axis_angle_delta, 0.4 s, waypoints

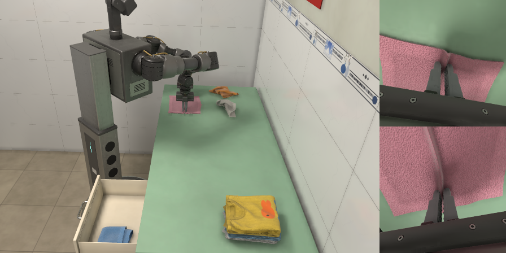R 469 -78 796, 0 0 -100, 72 -69 0, 5. L 601 56 796, 1 0 -100, 72 -70 1, 9. Base. Camera -857 -1407 1838, 61 59 -53, 71 -71 3

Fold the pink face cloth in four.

right position: 0.1 -0.1 -0.4; rotation: -0.22 0.17 -0.96 0.4; gripper: 0.4
left position: 0.1 0.0 -0.2; rotation: 0.81 0.17 -0.56 0.6; gripper: 0.1
base: 0.0 0.0 0.0
